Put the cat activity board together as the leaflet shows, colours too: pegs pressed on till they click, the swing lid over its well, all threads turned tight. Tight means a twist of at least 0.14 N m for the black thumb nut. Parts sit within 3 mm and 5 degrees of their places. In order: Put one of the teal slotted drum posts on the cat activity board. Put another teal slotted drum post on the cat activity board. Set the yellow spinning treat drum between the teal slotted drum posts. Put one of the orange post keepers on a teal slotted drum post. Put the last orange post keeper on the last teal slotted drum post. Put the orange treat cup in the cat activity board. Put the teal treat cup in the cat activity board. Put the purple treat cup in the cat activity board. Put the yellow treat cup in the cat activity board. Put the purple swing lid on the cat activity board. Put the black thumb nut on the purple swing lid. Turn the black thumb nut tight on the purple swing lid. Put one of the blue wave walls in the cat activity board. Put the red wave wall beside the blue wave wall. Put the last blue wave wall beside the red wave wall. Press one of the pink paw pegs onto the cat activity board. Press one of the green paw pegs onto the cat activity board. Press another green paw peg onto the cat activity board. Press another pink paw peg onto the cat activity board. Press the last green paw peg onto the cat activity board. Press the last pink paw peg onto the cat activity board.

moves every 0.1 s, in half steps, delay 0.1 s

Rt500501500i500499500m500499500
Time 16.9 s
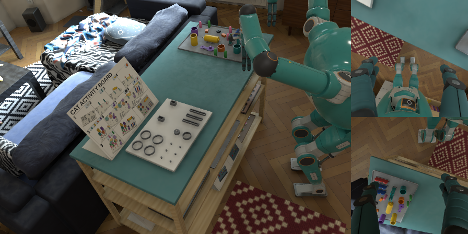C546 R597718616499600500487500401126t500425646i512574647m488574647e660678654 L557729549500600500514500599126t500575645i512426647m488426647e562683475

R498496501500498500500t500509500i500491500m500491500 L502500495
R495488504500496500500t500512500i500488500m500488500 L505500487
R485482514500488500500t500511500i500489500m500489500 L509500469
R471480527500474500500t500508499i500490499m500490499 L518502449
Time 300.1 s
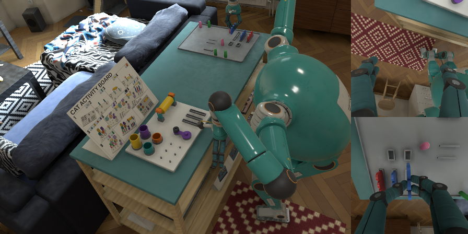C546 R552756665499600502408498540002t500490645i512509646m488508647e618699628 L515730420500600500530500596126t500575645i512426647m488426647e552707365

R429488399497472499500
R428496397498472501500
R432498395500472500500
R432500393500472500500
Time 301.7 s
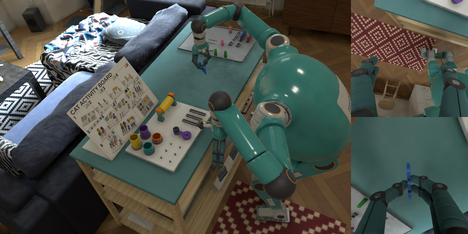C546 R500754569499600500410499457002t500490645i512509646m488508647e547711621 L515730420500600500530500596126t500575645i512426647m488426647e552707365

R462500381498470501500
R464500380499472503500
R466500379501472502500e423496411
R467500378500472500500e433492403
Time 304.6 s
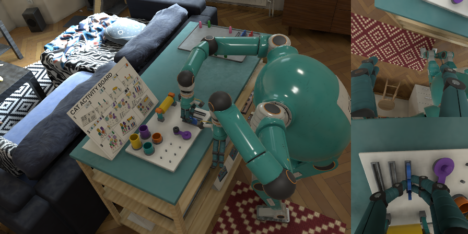C546 R482769496495600495451494413002t500490645i512509646m488508647e514719567 L515730420500600500530500596126t500575645i512426647m488426647e551708365

R499506498
R500504500
hold
hold
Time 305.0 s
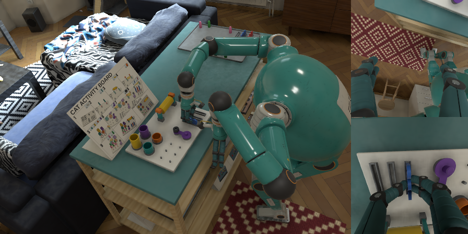C546 R482770496495600495451494413002t500490645i512509646m488508647e514719567 L515730420500600500530500596126t500575645i512426647m488426647e551708365

Rt500511495i500492497m500491496
Rt500504499i500497499m500497499
Rt500499500i500501500m500501500
Rt500498500i500502500m500502500
Rt500497500i500503500m500503500
R500500500t500496500i500504500m500504500
R500492500t500494500i500505500m500506500
R500480500t500496500
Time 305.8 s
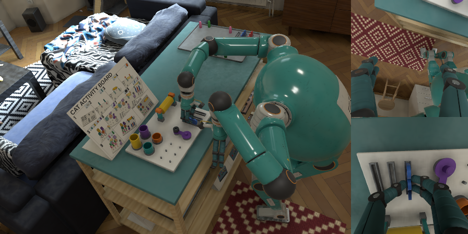C546 R482770496495600495451494413009t500486645i512512647m488512647e514719567 L515730420500600500530500596126t500575645i512426647m488426647e551708365

R500466500t500498500i500503500
R500456504500502500500
R502458521500506500500
R503468543500508500500
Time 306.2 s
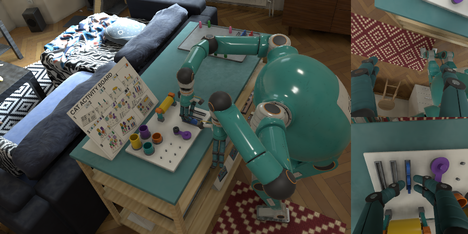C546 R482763496495600495450494413017t500482645i512516647m488516647e514716567 L515730420500600500530500596126t500575645i512426647m488426647e551708365

R503480570502514499500
R506488590502520499500e521488576
R511494606500522500500
R515500617500524500500
